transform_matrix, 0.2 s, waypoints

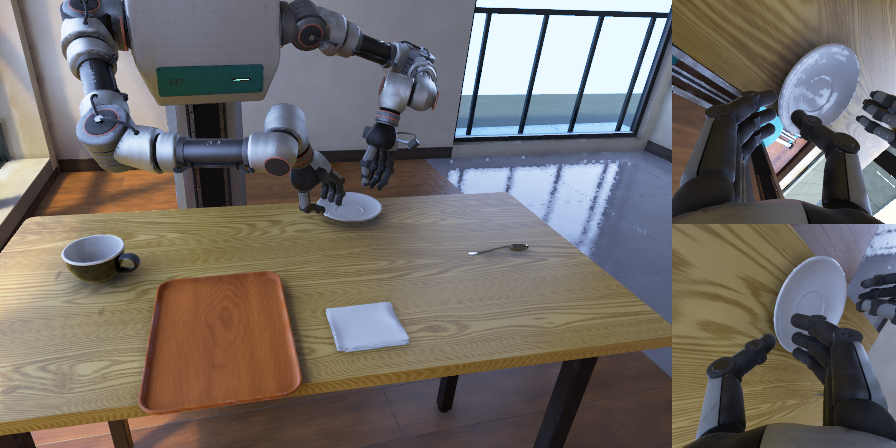R 464 186 808, -23 47 -85, -37 76 53, 18, tips 0 -19 143, 23 17 146, 0 17 146, -23 17 146. L 376 338 807, 23 -34 -91, 51 -76 41, 17, tips 0 17 143, 23 -17 146, 0 -17 146, -23 -17 146. Base. Camera 1395 -170 1286, -82 34 -47, 36 93 4
right matrix: -0.899 -0.369 -0.235 0.464 -0.438 0.765 0.473 0.186 0.005 0.528 -0.849 0.808; gripper: 0.018; thumb: 0.000 -0.019 0.143; index: 0.023 0.017 0.146; middle: 0.000 0.017 0.146; ring: -0.023 0.017 0.146
left matrix: 0.830 0.509 0.228 0.376 0.558 -0.758 -0.337 0.338 0.002 0.407 -0.914 0.807; gripper: 0.017; thumb: 0.000 0.017 0.143; index: 0.023 -0.017 0.146; middle: 0.000 -0.017 0.146; ring: -0.023 -0.017 0.146
base: 0.000 0.000 0.000

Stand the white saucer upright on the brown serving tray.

right matrix: -0.899 -0.369 -0.235 0.463 -0.438 0.765 0.473 0.187 0.005 0.528 -0.849 0.799; gripper: 0.023; thumb: 0.000 -0.022 0.145; index: 0.023 0.020 0.147; middle: 0.000 0.020 0.147; ring: -0.023 0.020 0.147
left matrix: 0.830 0.509 0.228 0.376 0.558 -0.758 -0.337 0.337 0.002 0.407 -0.914 0.797; gripper: 0.024; thumb: 0.000 0.022 0.145; index: 0.023 -0.020 0.147; middle: 0.000 -0.020 0.147; ring: -0.023 -0.020 0.147
